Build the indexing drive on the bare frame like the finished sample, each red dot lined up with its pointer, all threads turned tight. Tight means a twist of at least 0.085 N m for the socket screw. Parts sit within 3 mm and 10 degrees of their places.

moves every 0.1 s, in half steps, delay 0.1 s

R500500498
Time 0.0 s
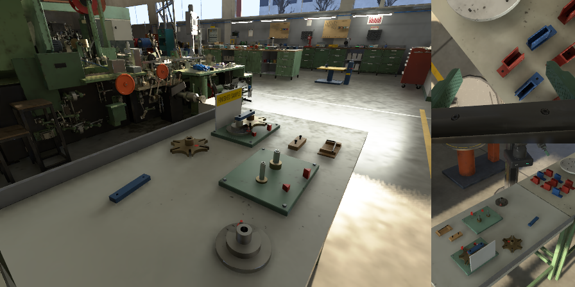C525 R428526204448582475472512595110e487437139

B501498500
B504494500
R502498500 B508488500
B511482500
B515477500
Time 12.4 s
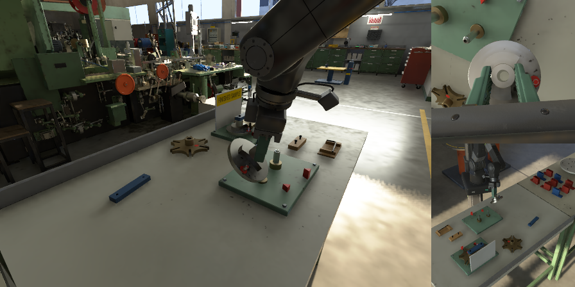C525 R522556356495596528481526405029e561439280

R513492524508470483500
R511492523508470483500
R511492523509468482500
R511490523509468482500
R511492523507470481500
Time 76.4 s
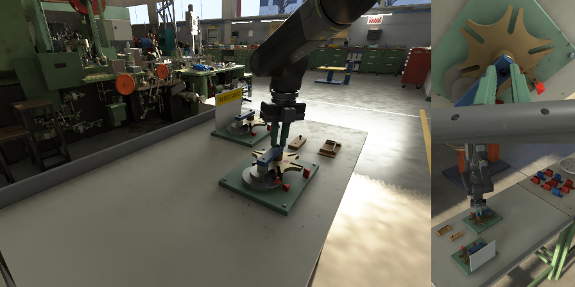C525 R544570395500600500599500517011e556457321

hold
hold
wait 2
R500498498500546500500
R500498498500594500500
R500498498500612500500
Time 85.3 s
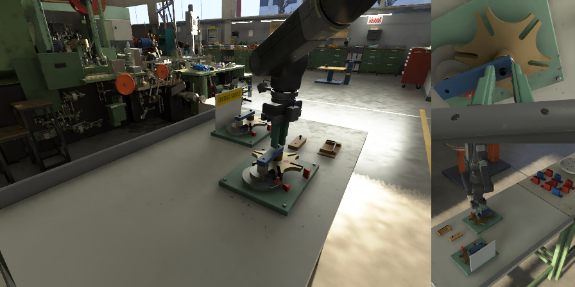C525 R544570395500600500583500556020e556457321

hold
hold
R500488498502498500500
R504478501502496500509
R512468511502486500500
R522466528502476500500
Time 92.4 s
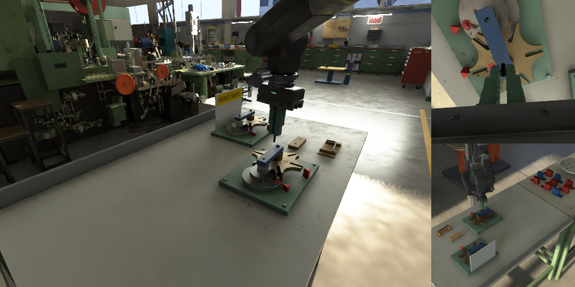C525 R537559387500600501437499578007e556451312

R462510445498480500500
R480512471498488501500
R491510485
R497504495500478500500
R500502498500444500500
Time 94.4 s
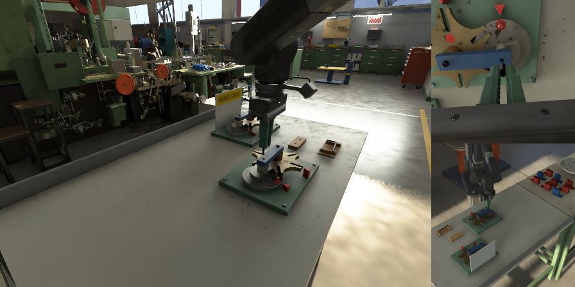C525 R530562377500600500440500420007e553449305

R502516499
R502516499
R502512499
R502510499
hold
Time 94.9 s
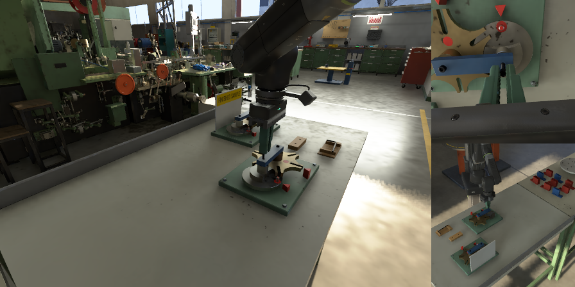C525 R530566377500600500440500420007e552450307

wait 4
R502500499
hold
hold
hold
R500506498
R499512498
R499516498
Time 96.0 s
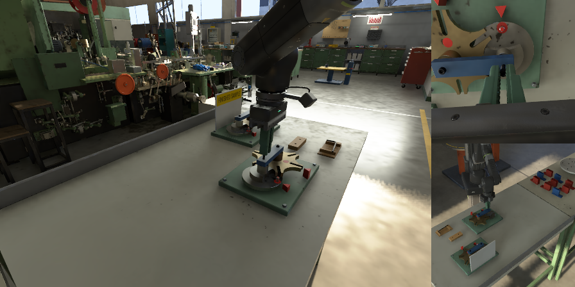C525 R530567377500600500440500420007e552450308

R500514498500508500500
R500506500502546500500
R500504500500588500500
R500504500500608500500
R502504500500612500500
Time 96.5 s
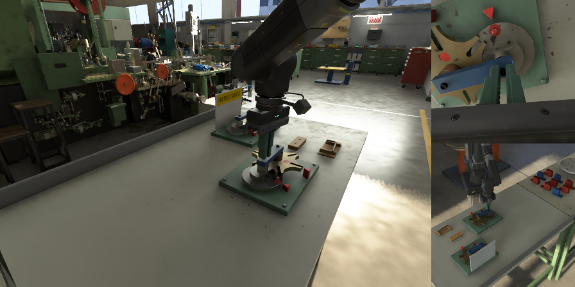C525 R530569377500600500412500452007e551451309

R502504500500612500500
R502504500500612500500
R502504500500614500500
R504504501500614500500
R504504501500612500500
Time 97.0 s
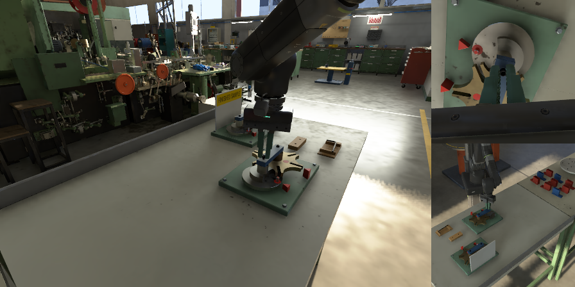C525 R530569377500600500409500542007e551451309

R504504501500612500500
R504504499500614498500
R504504499500614498500
R504504499500612500500
R504504499500612500500
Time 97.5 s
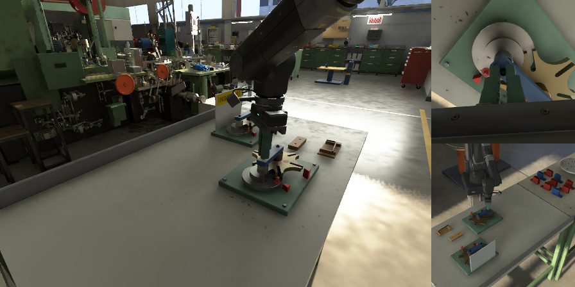C525 R530569377500600500490500600007e551451309

R505504497500614500500
R505504497500606500510
R505504497498568500500
hold
hold
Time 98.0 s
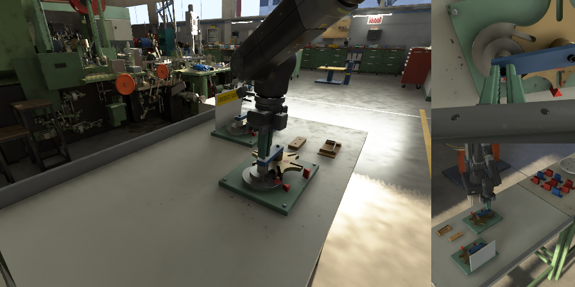C525 R530569377499600500573500568007e551451309

hold
hold
hold
hold
R500498498500492500500
R500498498500454500500
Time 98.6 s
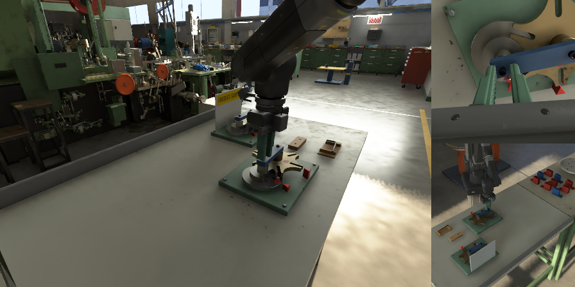C525 R530570377500600499573501568017e551451309

R500498498502412500500
R502498499502392500500
R502498499500390500500
R500498498500388500500
R500500498500388500500
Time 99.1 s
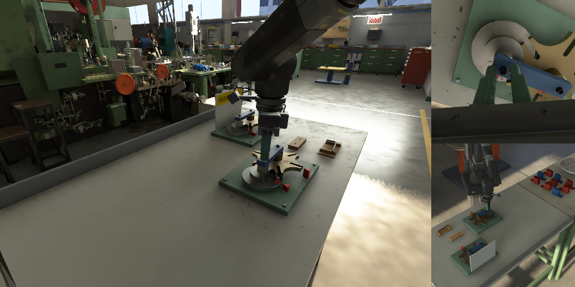C525 R530570377500600500497500600017e551451309

R500498498500388500500
R500498498500388500500
R500498498500388500500
R500500498500388500500
R502500499500388500500
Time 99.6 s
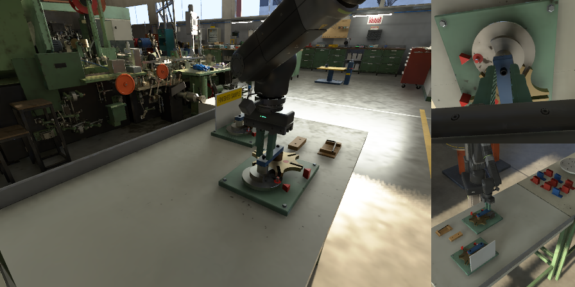C525 R530569377500600500418500557017e551451309

R502498499500388500500
R500498498500388500500
R500498500500388500500
R500500498500388500500
R500500498500388500500
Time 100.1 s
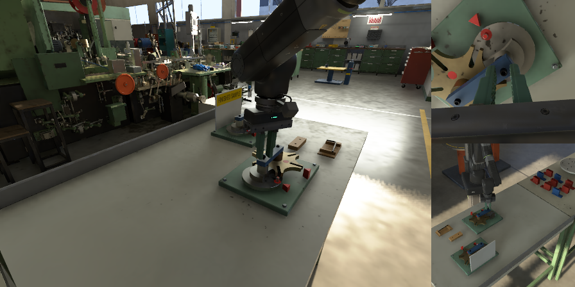C525 R530569377500600500410500457017e551451309

R500498498500388500500
R500498498500388500500
R502498499500388500500
R502500499500388500500
R500500498502388500500
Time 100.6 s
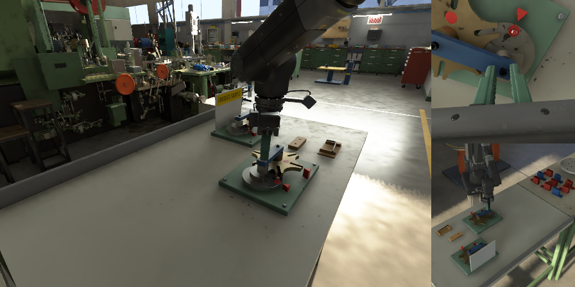C525 R530570377500600500492500400017e551451309

R500498498502388500500
R500498498500388500500
R500498498500388500500
R500500498500388500500
R500498498500388500500
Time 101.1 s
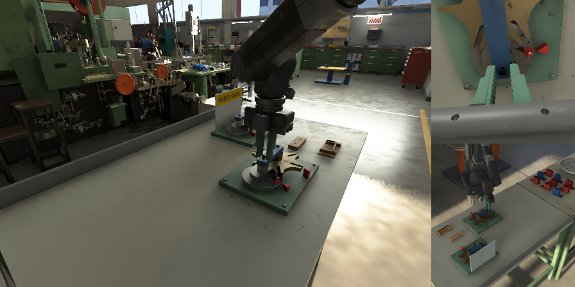C525 R530570377500600500582500443017e551451309

R500498498500388500500
R502498499500396500500
R502500499500434500500
R500500498500476500500
hold
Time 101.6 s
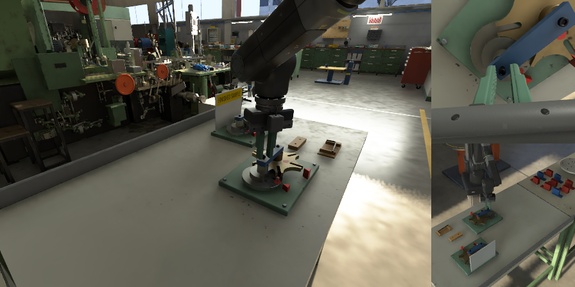C525 R530570377500600500595500530017e551451309

R500498498500500500483
hold
hold
hold
hold
hold
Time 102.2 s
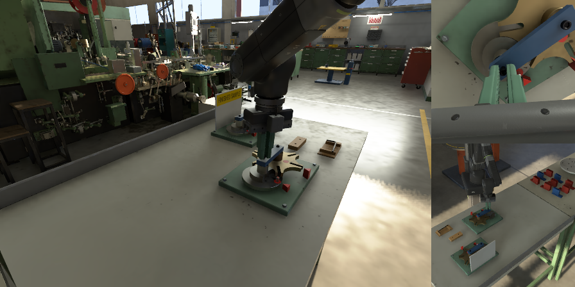C525 R530570377500600500595500531009e551451309

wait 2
R502498499500546500500
R502498499500592500500
R502498499500612500500
R502498499500612500500
R502498499500612500500
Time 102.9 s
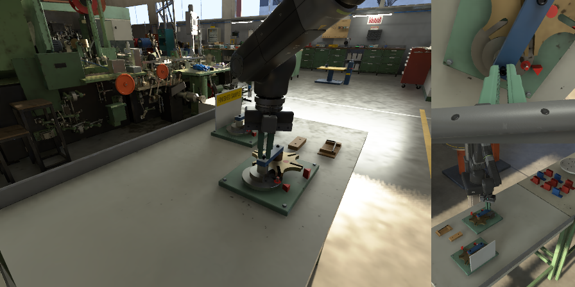C525 R530570377500600499597500477008e551451309

R502498499500612500500
R502498499500614500500
R504498499500614498500
R504498499500612498500
R504498499500612500500
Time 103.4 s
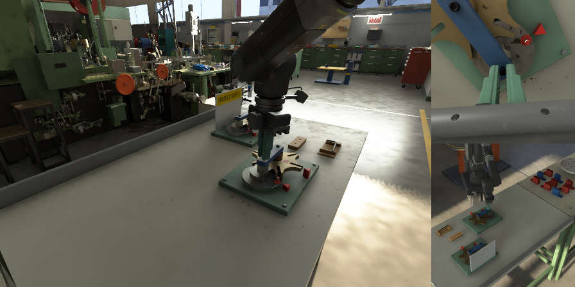C525 R530570377500600500529500404008e551451309

R504498499500614500500
R504498499500614498500
R504498499500612498500
R502498499500612500500
R503498497500612500500
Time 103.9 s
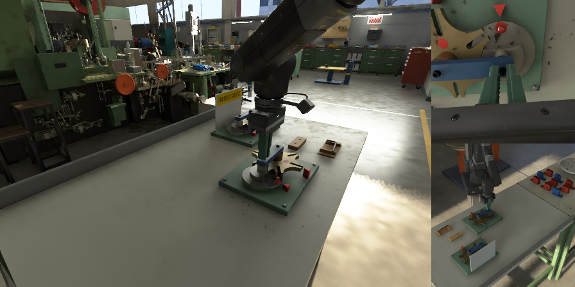C525 R530570377500600500432500427008e551451309

R503498497500612500500
R503498497500612500500
R503498497500614500500
R503498497500614500500
R503498497500612500500
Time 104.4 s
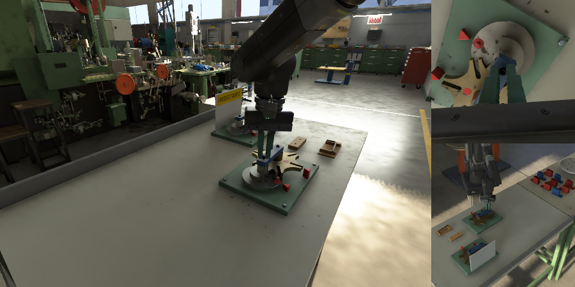C525 R530570377500600501405500532008e551451309

R503498497500612500500
R502498499500612500500
R502498499500612500500
R502496499500614500500
R502496499500612500500
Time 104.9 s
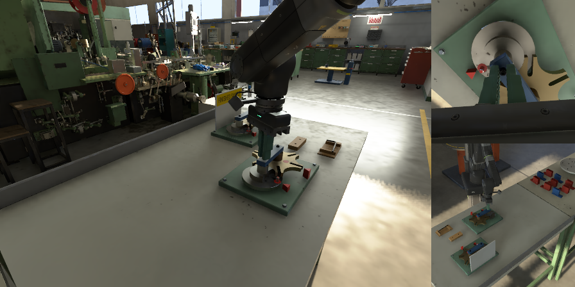C525 R530570377500600500470500595008e551451309

R502496499500612500500
R502496499500612500500
R502496499500604500510
R502498499500566500508
hold
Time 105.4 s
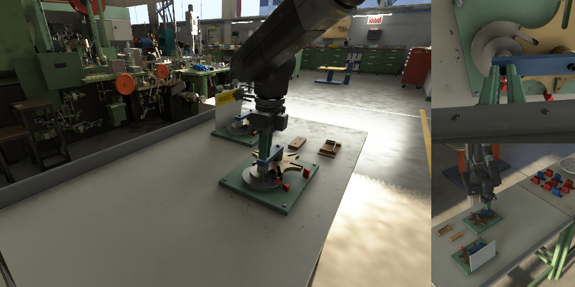C525 R530570377500600500570500571008e551451309

R502498499500504500500
hold
hold
R500500498500492500500
R500500498500452500500
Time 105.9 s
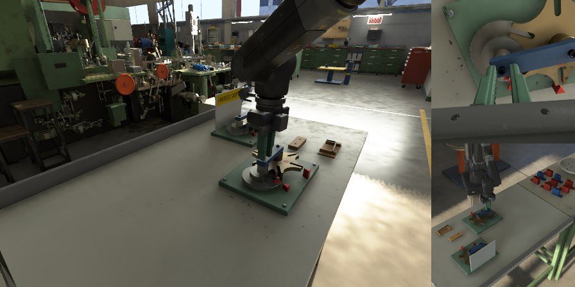C525 R530570377500600500573500568016e551451309

R500498498500412500500
R500498498500392500500
R500498498500388500500
R500500498500388500500
R500498498500388502500
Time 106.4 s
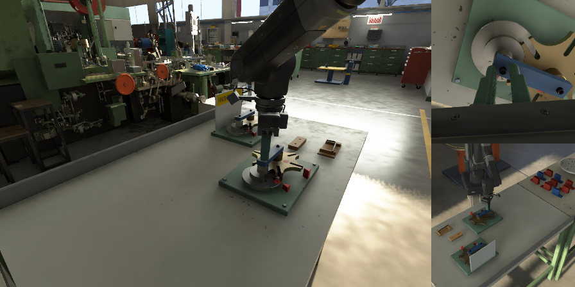C525 R530570377501600500508500600016e551451309

R500498498500388502500
R502498500500388500500
R500500498500388500500
R500500498500388500500
R500498498500388500500
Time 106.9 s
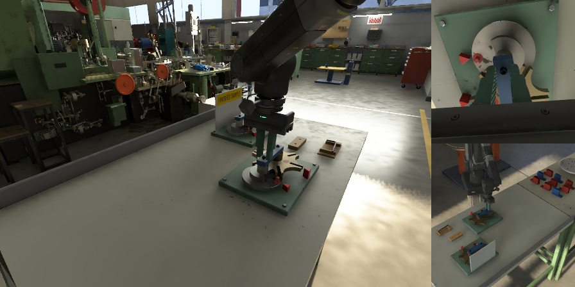C525 R530570377500600500418500557016e551451309

R500498498500388500500
R500498498500388500500
R502498499500388500500
R502498499500388500500
R500500498500388500500
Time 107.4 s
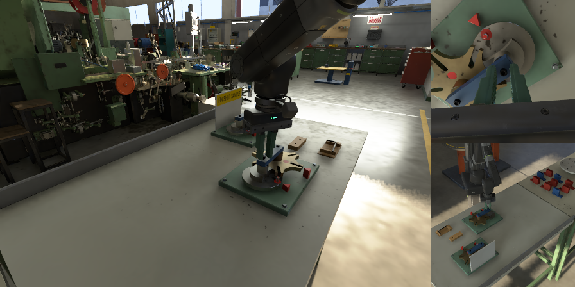C525 R530570377500600500415500448016e551451309

R500500498500388500500
R500498498500388500500
R500498498500388500500
R500498498500388500500
R500500498500388500500
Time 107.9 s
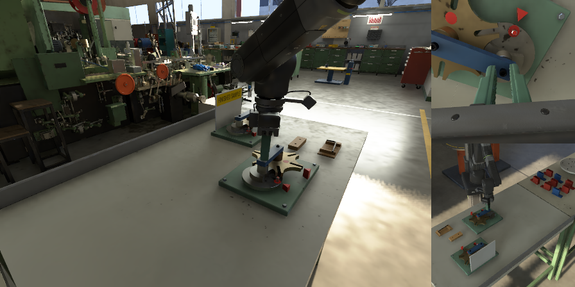C525 R530570377500600500491500400016e551451309

R500498500500388500500
R502498499500388500500
R502498499500388500500
R500498498500388502500
R500500498500388502500
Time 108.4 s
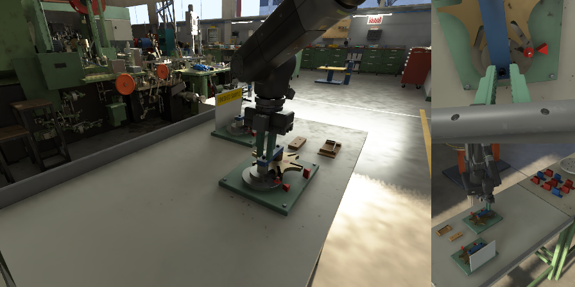C525 R530570377500600500582500443016e551451309

R500500498500388500500
R500498498502394500500
R500498498502434500500
R502498499500476500500
hold
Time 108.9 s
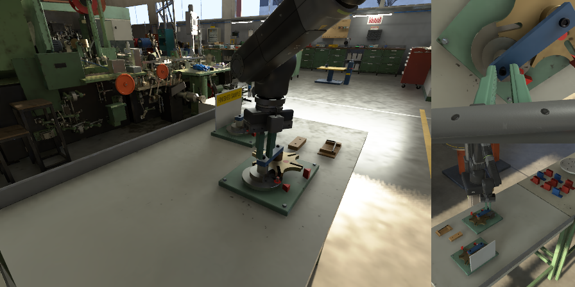C525 R530570377500600500596500529016e551451309

R500500498500500500483
hold
R500498498
hold
hold
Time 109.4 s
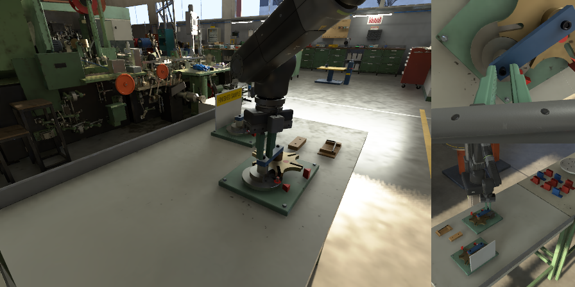C525 R530570377500600500595500531009e551451309

hold
hold
hold
R502498500500546500500
R502498500500594500500
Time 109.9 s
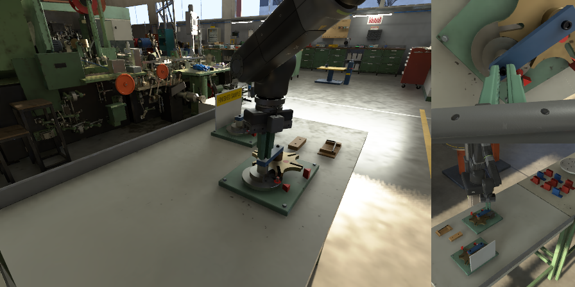C525 R530570377500600500596500527008e551451309

R502498500500612500500
R502498499500612500500
R502498499500612500500
R502498499500614498500
R504498499500614498500
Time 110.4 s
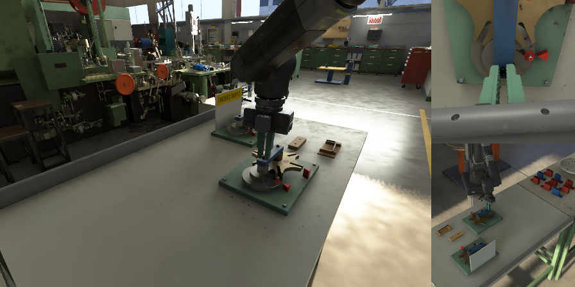C525 R530570377499600500580500440008e551451309

R504498499500612500500
R504498499500612500500
R504498499500614500500
R504498499500614498500
R504498499500612498500
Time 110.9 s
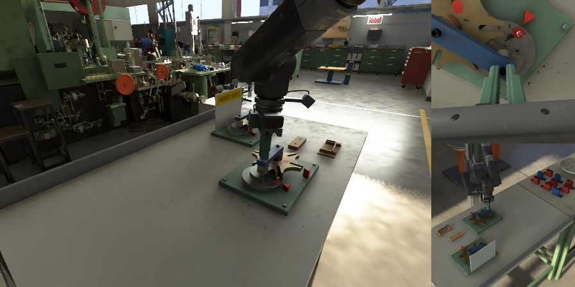C525 R530570377499600500488500401008e551451309

R504498499500612500500
R504498499500612500500
R503498497500612500500
R503498497500614500500
R503498497498614500500
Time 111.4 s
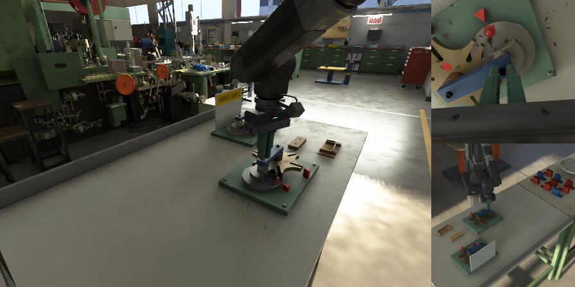C525 R530570377500600501408500460008e551451309

R503498497498612500500
R503498497500612500500
R503498497500612500500
R503496497500612500500
R502496499500614500500
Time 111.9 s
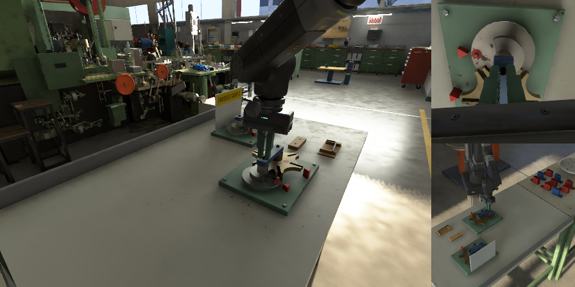C525 R530570377500600500419500559008e551451309

R502496499500614500500
R502496499500612500500
R502496499500612500500
R502496499500612500500
R502496499500612500500
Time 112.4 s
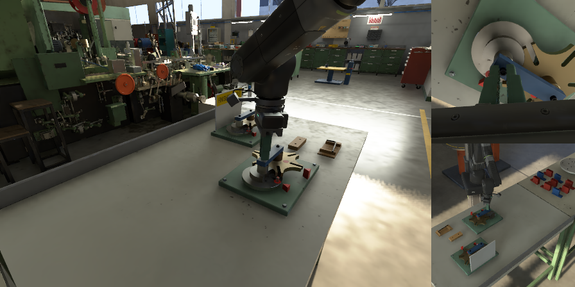C525 R530570377500600500511500599008e551451309

R502496499500604500510
R502498499500566500509
hold
hold
R500500498500492500500
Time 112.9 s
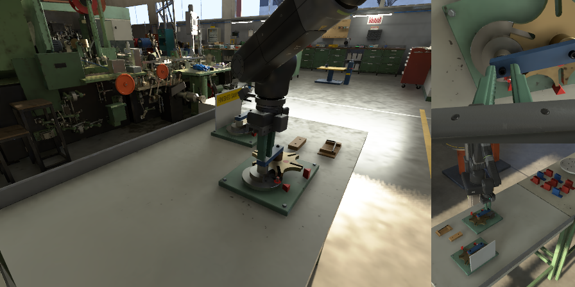C525 R530570377500600500574500568018e551451309

R500500498500454500500
R500498498500412500500
R500498498500392500500
R500498498500388500500
R500500498500388500500
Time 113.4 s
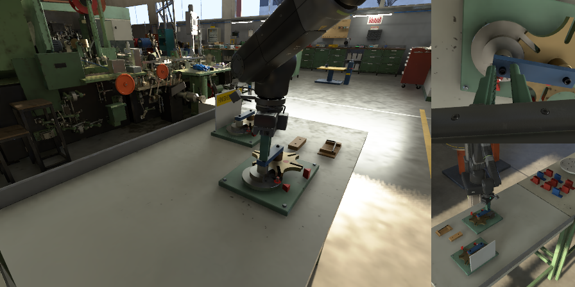C525 R530570377500600500518500598017e551451309

R500500498500388500500
R500498498500388500500
R500498498500388500500
R500498498500388500500
R500498498500388500500
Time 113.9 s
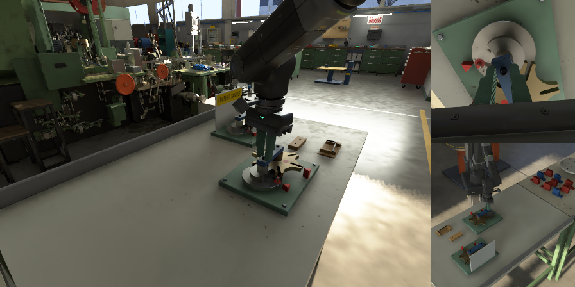C525 R530570377501600500431500573017e551451309

R502498499500388502500
R502500499500388500500
R500500500500388500500
R499498498500388500500
R500498498500388500500
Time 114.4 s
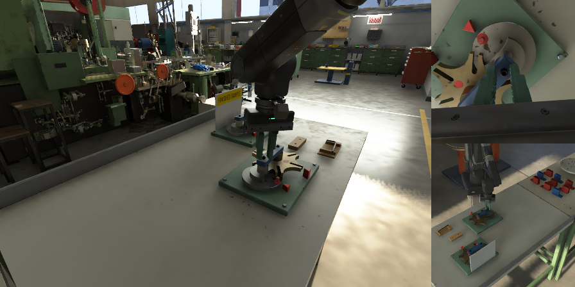C525 R530570377500600500403500477017e551451309

R502498499500388500500
R502500499500388500500
R500500498500388500500
R500498498500388500500
R500498498500388500500
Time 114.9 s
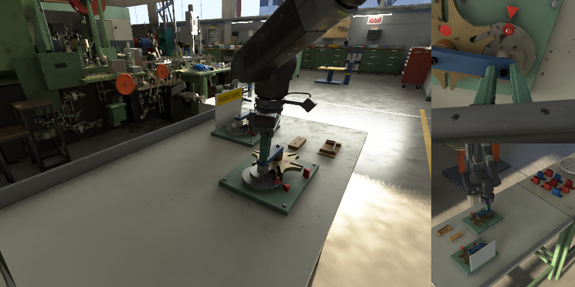C525 R530570377500600500471500404017e551451309

R500498498500388500500
R500498498500388500500
R500498498500388500500
R502498499500388500500
R502500499500388500500
